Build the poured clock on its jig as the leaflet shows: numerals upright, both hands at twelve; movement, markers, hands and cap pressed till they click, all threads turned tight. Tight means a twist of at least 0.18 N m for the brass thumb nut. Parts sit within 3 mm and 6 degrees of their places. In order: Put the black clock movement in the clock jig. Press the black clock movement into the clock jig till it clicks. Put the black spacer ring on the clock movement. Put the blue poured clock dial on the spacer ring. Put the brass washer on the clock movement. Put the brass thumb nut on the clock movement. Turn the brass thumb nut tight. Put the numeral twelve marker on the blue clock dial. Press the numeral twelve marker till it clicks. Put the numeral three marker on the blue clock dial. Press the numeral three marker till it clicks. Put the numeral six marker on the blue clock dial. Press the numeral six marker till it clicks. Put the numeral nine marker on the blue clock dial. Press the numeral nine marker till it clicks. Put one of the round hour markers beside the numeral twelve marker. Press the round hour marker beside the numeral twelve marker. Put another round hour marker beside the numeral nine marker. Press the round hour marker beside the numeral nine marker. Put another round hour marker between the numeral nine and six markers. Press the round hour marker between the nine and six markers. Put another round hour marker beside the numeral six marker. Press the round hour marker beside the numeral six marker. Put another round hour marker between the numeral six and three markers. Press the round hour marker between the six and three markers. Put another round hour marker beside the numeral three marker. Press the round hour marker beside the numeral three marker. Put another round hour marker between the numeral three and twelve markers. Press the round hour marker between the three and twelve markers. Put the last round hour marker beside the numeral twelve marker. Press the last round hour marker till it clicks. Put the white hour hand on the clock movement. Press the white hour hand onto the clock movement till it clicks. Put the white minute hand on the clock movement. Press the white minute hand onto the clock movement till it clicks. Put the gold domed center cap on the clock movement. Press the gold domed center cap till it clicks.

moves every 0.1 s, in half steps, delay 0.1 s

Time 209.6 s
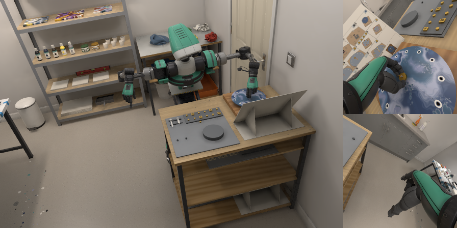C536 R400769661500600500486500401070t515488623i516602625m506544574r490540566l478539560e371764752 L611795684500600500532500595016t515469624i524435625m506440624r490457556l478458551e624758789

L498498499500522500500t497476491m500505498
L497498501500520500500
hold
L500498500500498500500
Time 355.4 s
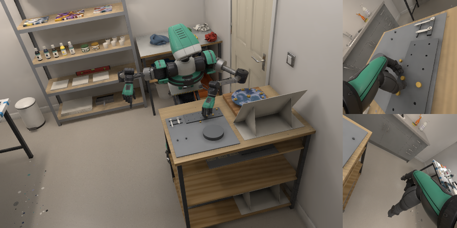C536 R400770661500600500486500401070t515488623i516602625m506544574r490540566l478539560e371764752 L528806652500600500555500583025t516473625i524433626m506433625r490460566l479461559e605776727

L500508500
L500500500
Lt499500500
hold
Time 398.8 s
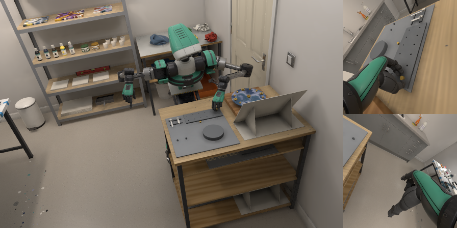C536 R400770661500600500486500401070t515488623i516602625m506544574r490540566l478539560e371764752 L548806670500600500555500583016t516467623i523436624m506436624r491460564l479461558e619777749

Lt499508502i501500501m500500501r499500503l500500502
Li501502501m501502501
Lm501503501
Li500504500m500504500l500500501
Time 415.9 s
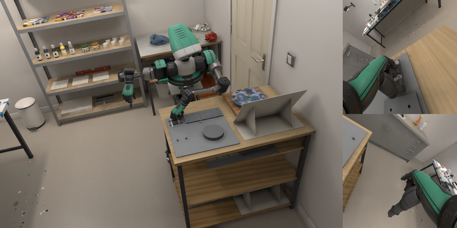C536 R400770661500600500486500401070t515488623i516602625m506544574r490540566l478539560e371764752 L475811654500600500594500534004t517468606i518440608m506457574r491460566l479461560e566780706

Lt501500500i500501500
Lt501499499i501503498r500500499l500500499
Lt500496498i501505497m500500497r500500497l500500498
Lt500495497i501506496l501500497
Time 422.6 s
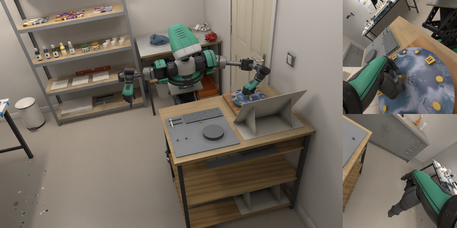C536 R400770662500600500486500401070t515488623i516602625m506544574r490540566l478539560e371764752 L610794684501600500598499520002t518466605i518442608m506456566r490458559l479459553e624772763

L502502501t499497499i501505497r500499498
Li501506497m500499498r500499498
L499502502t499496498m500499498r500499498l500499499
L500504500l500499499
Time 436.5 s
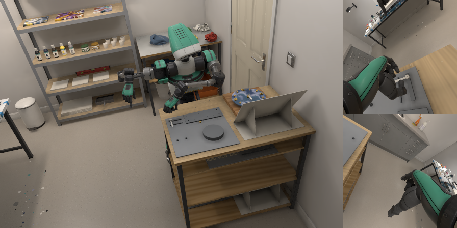C536 R399770661500600500486500401070t515488623i516602625m506544574r490540566l478539560e371764752 L463798652501600501594499533013t518473606i517433607m506457574r490460566l478461560e555764703

L492548494e502492501
L504530497e511492501
Le508492502
L503502499499500502500
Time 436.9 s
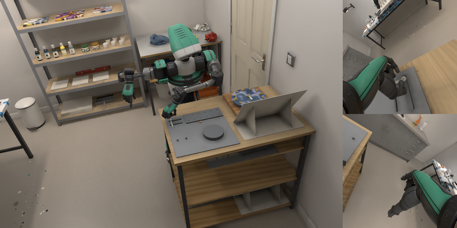C536 R400770661500600500486500401070t515488623i516602625m506544574r490540566l478539560e371764752 L462804652501600501594499533013t518473606i517433607m506457574r490460566l478461560e555762703

L500500500
hold
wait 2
L502502501
L500506500
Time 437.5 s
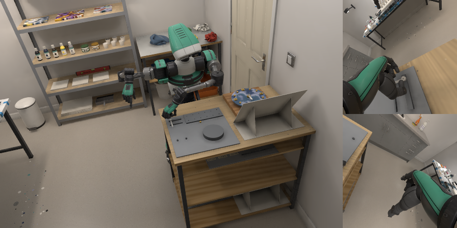C536 R400770661500600500486500401070t515488623i516602625m506544574r490540566l478539560e371763752 L461805652500600500594500533013t518473606i517433607m506457574r490460566l478461560e555762703

L500510500
L499512502
L501510503
L500510500
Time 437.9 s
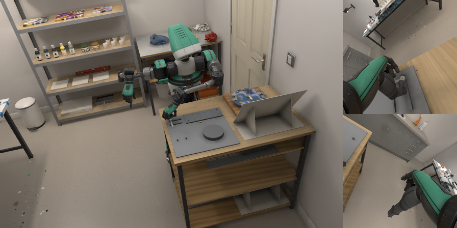C536 R399770661500600500486500401070t515488623i516602625m506544574r490540566l478539560e371763752 L461807652500600500594500533013t518473606i517433607m506457574r490460566l478461560e556764703

L500510500
L500512500
L500510500
L500510500
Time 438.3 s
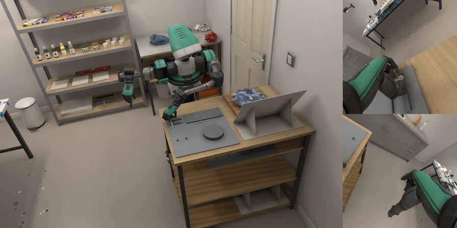C536 R400770661500600500486500401070t515488623i516602625m506544574r490540566l478539560e371763752 L461809652500600500594500533013t518473606i517433607m506457574r490460566l478461560e555765703

L499510502
L499508502
L502506501
L502508501
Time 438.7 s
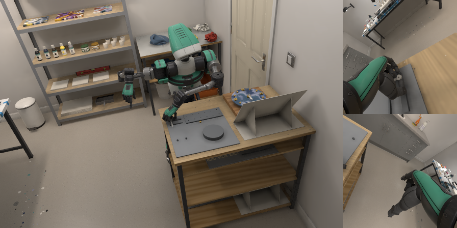C536 R400770661500600500486500401070t515488623i516602625m506544574r490540566l478539560e371763752 L461811652500600500594500533013t518473606i517433607m506457574r490460566l478461560e555766703

L500498500
L500498500
Li500500501
hold
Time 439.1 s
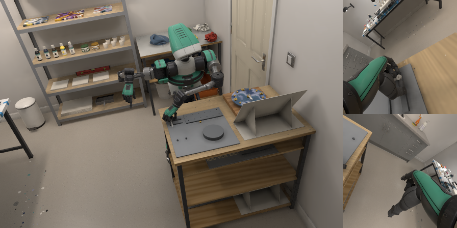C536 R400770661500600500486500401070t515488623i516602625m506544574r490540566l478539560e371763752 L461811652500600500594500533013t517473606i517433607m506457574r490460566l478461560e555766703

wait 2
Lt500498500i500503500
Lt500495500i500505500
Li500501499
Li500500499
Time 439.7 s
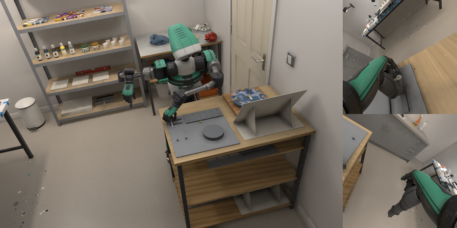C536 R399770661500600500486500401070t515488623i516602625m506544574r490540566l478539560e371763752 L461811652500600500594500533010t518470606i517434609m506457574r490460566l478461560e555766703

hold
Lt500499500
Lt500499500
Lt500498500
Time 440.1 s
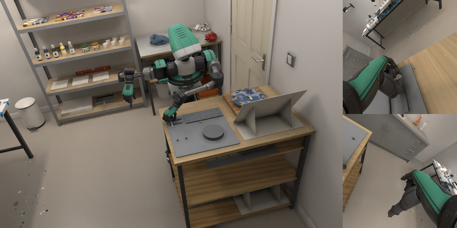C536 R400770661500600500486500401070t515488623i516602625m506544574r490540566l478539560e371763752 L461811652500600500594500533008t518468606i517433608m506457574r490460566l478461560e555766703

hold
Lt500498500
hold
hold
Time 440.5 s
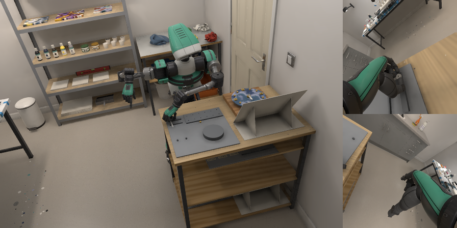C536 R400770661500600500486500401070t515488623i516602625m506544574r490540566l478539560e371763752 L461811652500600500594500533006t518466606i517433608m506457574r490460566l478461560e555766703

Lt500499500
hold
Lt500503500i500502499
Lt500501499i501504498m500500499r500500499l501500499
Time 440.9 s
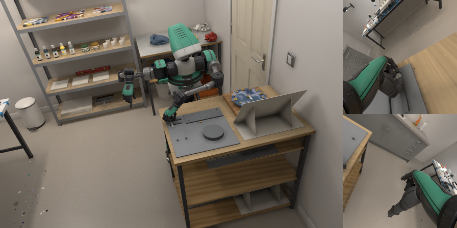C536 R399770661500600500486500401070t515488623i516602625m506544574r490540566l478539560e371763752 L461811652500600500594500533005t518465606i517433608m506457574r490460566l478461560e555766703

Lt500499498i501505498m500500497r500500497l501500497
Lt500500499i500503499
Lt500499500i500503499m500500497r500500497l501500497
Li500504498m500500497r500500497l500500497
Lt500499500i501504498m500500497r500500497
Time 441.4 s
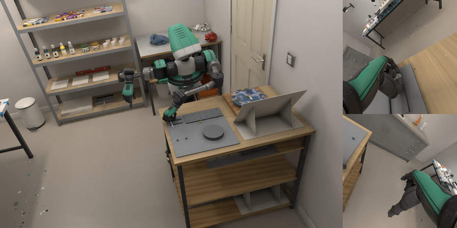C536 R399770661500600500486500401070t515488623i516602625m506544574r490540566l478539560e371763752 L461811652500600500594500533005t518466605i517434608m506457571r490460563l479461557e555766703

Lt500498499i501505498m500500497r500500497l500499498
Li501506498m500500497r500499497l501499498
Lm500500497
Lt500498499m500500497r500499498l500499498
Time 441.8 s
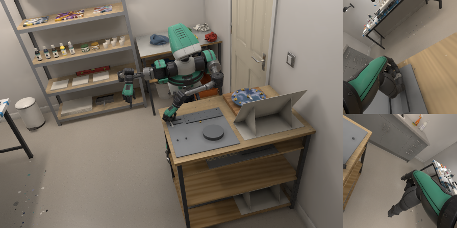C536 R399770661500600500486500401070t515488623i516602625m506544574r490540566l478539560e371763752 L461811652500600500594500533003t518464604i517434608m506457566r490460558l479460553e555766703

Lm500499498
Li501506498m500499498r499499499
L502498501i501507497r499499499l500499499
Lt500499500m500499499
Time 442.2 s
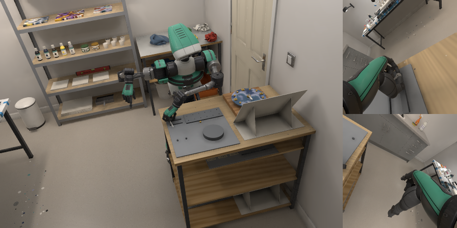C536 R399770661500600500486500401070t515488623i516602625m506544574r490540566l478539560e371763752 L461811652500600500594500533002t518462604i517435608m506456564r490459557l479459552e555766703

Lr500498499
Lt500498500i500503499
Lt500498500i500502500
hold
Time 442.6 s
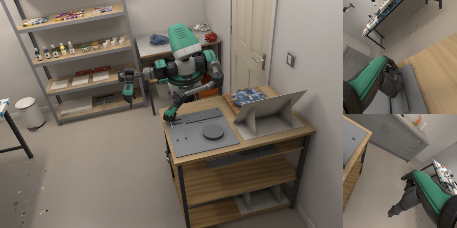C536 R400770661500600500486500401070t515488623i516602625m506544574r490540566l478539560e371763752 L461811652500600500594500533000t518461604i519442605m506455563r490457556l478458551e555766703

Lt500499500
Lt500503501i500497501m500501503r500502502l500501501
Lt500509503i499493502m500501506r500501503l501502505
Lt499512502i498491502m500502508r500501506l501502508
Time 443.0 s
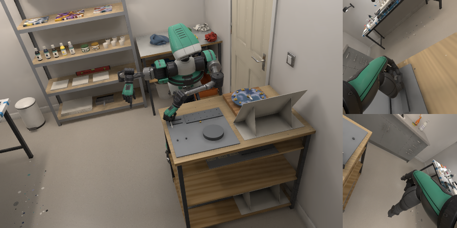C536 R400770661500600500486500401070t515488623i516602625m506544574r490540566l478539560e371763752 L461811652500600500594500533000t518461604i519442605m506455563r490457556l478459551e555766703

Lt500510502m500501508r500501505
hold
Lt500502500m500499503r500500502l500500502
Lr500500502
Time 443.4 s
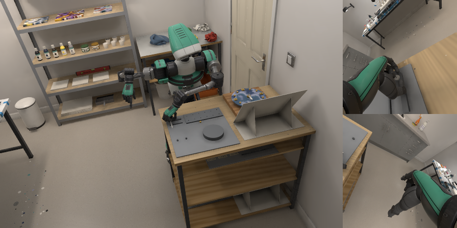C536 R400770661500600500486500401070t515488623i516602625m506544574r490540566l478539560e371763752 L461811652500600500594500533012t518473607i517433607m506457573r490459562l479461559e555766703

L500494500r500500502
L500476500r500500502
L499458502e500470500
L501458503r500501501e500464500
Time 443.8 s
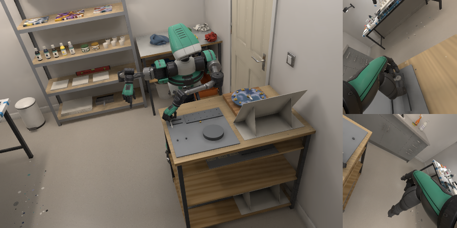C536 R400770661500600500486500401070t515488623i516602625m506544574r490540566l478539560e371763752 L461808652500600500594500533013t517473606i517433607m506456574r490459565l479461560e555765703

L502470501e500470500
L500484500
L500492500
L500496500
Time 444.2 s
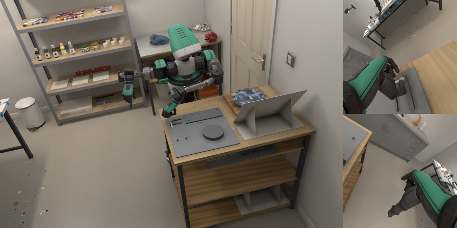C536 R400770661500600500486500401070t515488623i516602625m506544574r490540566l478539560e371763752 L461802652500600500594500533013t517473606i517433607m506456574r490460566l479461560e555759703

hold
hold
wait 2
L500476500
L500452500
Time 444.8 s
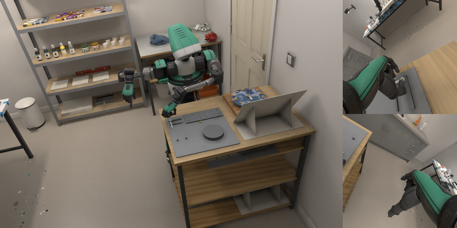C536 R400770661500600500486500401070t515488623i516602625m506544574r490540566l478539560e371763752 L461802652500600500594500533013t517473606i517433607m506456574r490460566l479461560e555759703

L500434500e496454505
L500434500e495448506
L500444500
L499462502
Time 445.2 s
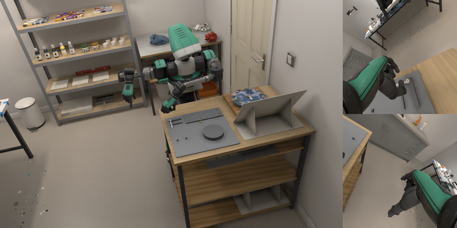C536 R400770661500600500486500401070t515488623i516602625m506544574r490540566l478539560e371763752 L461791652500600500594500533013t517473606i517433607m506456574r490460566l479461560e554752704

L500478500
L500490500
hold
hold
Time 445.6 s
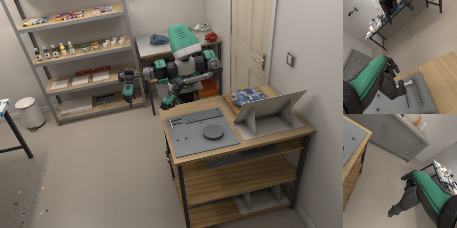C536 R400770661500600500486500401070t515488623i516602625m506544574r490540566l478539560e371763752 L461785652500600500594500533013t517473606i517433607m506456574r490460566l479461560e553749704

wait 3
B499499500
B498494502
L499498502 B495488505
B493482508
B490476510
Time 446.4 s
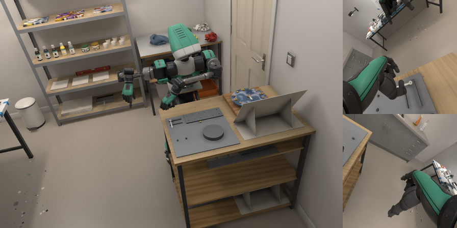C536 R398769661499600500487500401070t515488623i516602625m506544574r490540566l478539560e368763752 L460785652500600500594500534013t517473606i517433607m506456574r490460566l479461560e551749705

B488470512
B486465514
B485461515
B483457517
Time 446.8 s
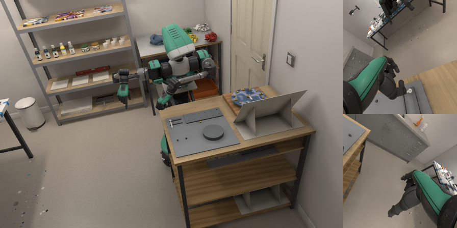C536 R390769660500600500490500400070t515488623i516602625m506544574r490540566l478539560e357763750 L452785653500600500593500537013t517473606i517433607m506456574r490460566l479461560e541749709

B482455518
B481453519
B481452519
B481452519
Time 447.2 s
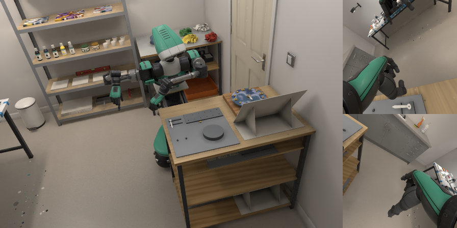C536 R376770658500600500495500400070t515488623i516602625m506544574r490540566l478539560e339763746 L438785654500600500591500541013t517473606i517433607m506456574r490460566l479461560e525749715

L500500500 B482454518
B482456518
B483458517
B485462515
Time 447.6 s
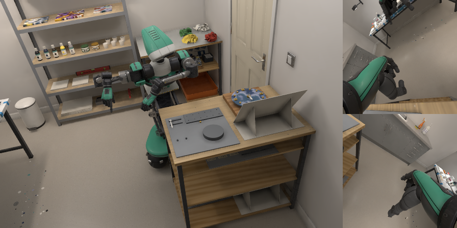C536 R362770655500600500501500400070t515488623i516602625m506544574r490540566l478539560e321763741 L425785655500600500589500546013t517473606i517433607m506456574r490460566l479461560e508749720

B487467513
B489472511
B491477509
B493484506
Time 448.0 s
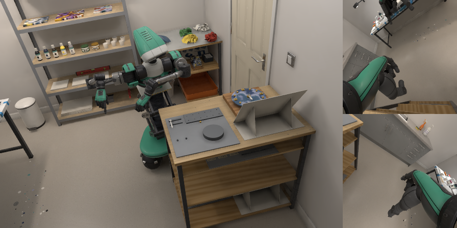C536 R352770653500600500505500400070t515488623i516602625m506544574r490540566l478539560e307763737 L415785654500600500587500550013t517473606i517433607m506456574r490460566l479461560e496749723

B496490504
hold
B501495504
B502489509
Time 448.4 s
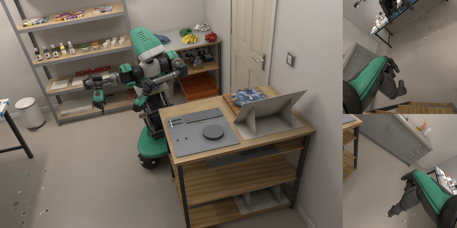C536 R349770652500600500506500400070t515488623i516602625m506544574r490540566l478539560e303763735 L411785654500600500586500551013t517473606i517433607m506456574r490460566l479461560e491749724

B504481516
B506475521
B508468527
B510461532
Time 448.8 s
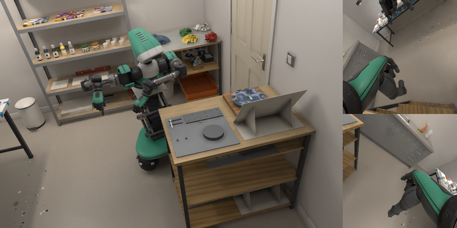C536 R349769645500600500510500401070t515488623i516602625m506544574r490540566l478539560e300763726 L411785650500600500584500555013t517473606i517433607m506456574r490460566l479461560e488749723

B511455537
B513450542
B514445546
B515441549
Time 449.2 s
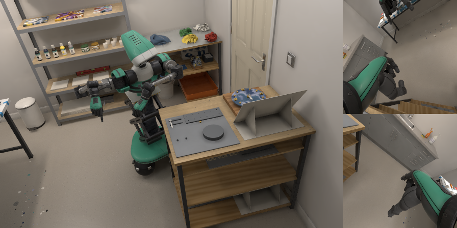C536 R350769627500600500521500402070t515488623i516602625m506544574r490540566l478539560e292763702 L412785639500600500578500563013t517473606i517433607m506456574r490460566l479461560e480749719

B516437552
B518435555
B518433557
B518432557
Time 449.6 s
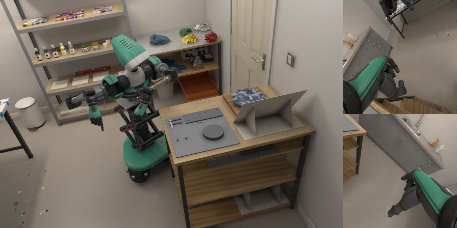C536 R356769598500600500537500407070t515488623i516602625m506544574r490540566l478539560e286763658 L414785620500600500566500575013t517473606i517433607m506456574r490460566l479461560e467749710

B518431557
B518431557
B518432557
B518435555
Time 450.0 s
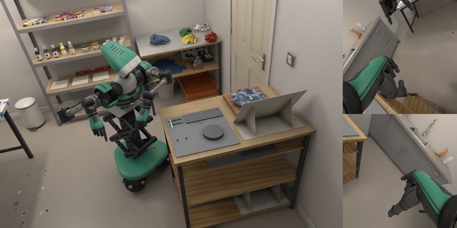C536 R364769574500600500550500413070t515488623i516602625m506544574r490540566l478539560e286763628 L419785605500600500554500584013t517473606i517433607m506456574r490460566l479461560e459749703

B517438552
B515441549
B514445546
B512450541
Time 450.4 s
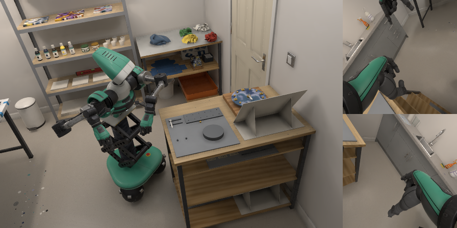C536 R377770551500600500563500422070t515488623i516602625m506544574r490540566l478539560e291763592 L427785589500600500540500591013t517473606i517433607m506456574r490460566l479461560e451749693

B511456537
B509461532
B508468527
B506475521
